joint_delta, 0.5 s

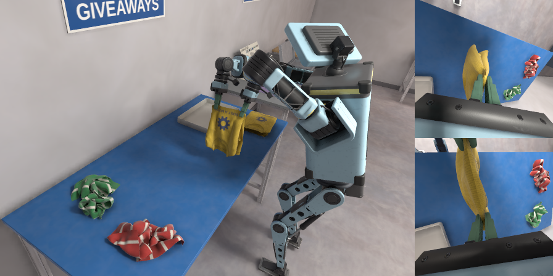R joints 111 -16 -76 39 99 -86 -129, 528 176 1093, -10 37 -92, -5 93 38, 7. L joints 148 25 -120 120 109 -86 83, 390 172 1094, 10 37 -92, -6 93 37, 7. Torso joints 471. Base. Camera 21 1251 1694, 37 -74 -56, -87 -50 8

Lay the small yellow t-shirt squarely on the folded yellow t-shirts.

R500501500500500500499499 L500499500499500500500499 B485419500
